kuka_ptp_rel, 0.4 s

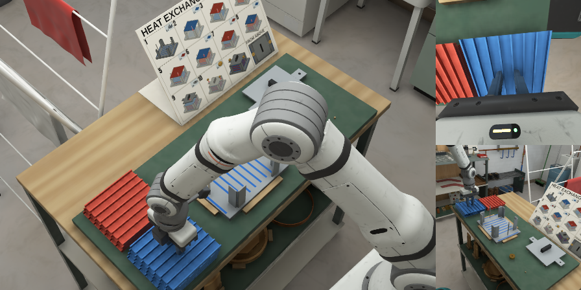R joints -31 38 112 0 29 116, 485 255 910, 0 0 -100, -100 -8 0, 23. Torso joints 576. Base. Camera -12 539 2047, 46 -38 -80, -65 -76 -1

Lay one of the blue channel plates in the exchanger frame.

PTP_REL {A1 0.60, A2 -5.11, A3 0.11, A4 0.12, A5 4.99, A6 -8.84}
GRIP(12.5)
